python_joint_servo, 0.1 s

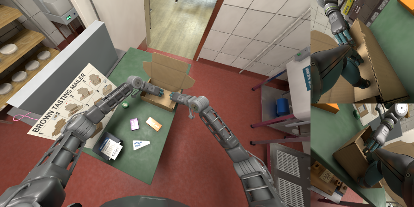R joints 21 33 -38 101 45 -49 -45, 564 -118 895, 46 -7 -89, 30 95 8, 26, tips 16 29 123, 21 71 125, 4 69 124, -12 65 121. L joints 47 22 -57 70 81 -56 -82, 604 35 879, 34 -10 -93, 20 98 -3, 60, tips 15 -9 124, 21 -84 125, 4 -84 125, -13 -85 121. Torso joints 426. Base. Head 5 66. Camera 220 5 1567, 41 3 -91, 8 -100 0
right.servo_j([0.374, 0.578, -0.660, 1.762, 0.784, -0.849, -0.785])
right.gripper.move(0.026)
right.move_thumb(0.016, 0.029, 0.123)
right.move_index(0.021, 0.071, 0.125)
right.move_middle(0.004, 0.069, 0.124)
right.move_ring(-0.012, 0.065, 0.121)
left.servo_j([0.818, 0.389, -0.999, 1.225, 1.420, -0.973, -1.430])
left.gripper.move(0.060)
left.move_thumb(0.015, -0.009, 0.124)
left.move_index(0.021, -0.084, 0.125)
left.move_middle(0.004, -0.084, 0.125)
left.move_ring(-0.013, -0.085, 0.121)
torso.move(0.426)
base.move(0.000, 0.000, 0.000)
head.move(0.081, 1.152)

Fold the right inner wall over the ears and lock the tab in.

right.servo_j([0.355, 0.592, -0.653, 1.781, 0.774, -0.824, -0.788])
right.gripper.move(0.007)
right.move_thumb(0.016, 0.035, 0.122)
right.move_index(0.020, 0.063, 0.124)
right.move_middle(0.004, 0.065, 0.124)
left.servo_j([0.808, 0.386, -0.995, 1.210, 1.435, -0.971, -1.450])
left.move_thumb(0.020, -0.009, 0.124)
left.move_ring(-0.013, -0.084, 0.122)
